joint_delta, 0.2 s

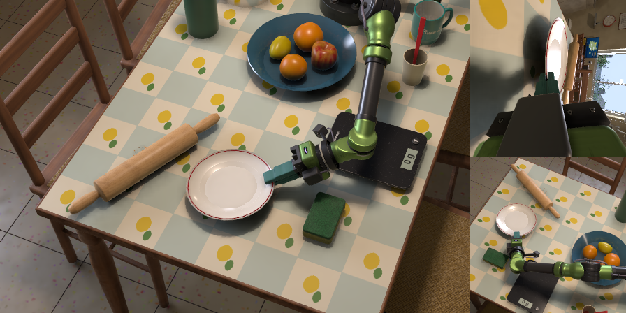R joints -30 78 -27 43 -64 73 -3, 655 29 793, 45 -78 -43, 22 -37 90, 4. Camera 1575 419 2180, -54 -28 -79, -40 91 -5

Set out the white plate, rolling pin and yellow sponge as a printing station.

R501524497489498498516496
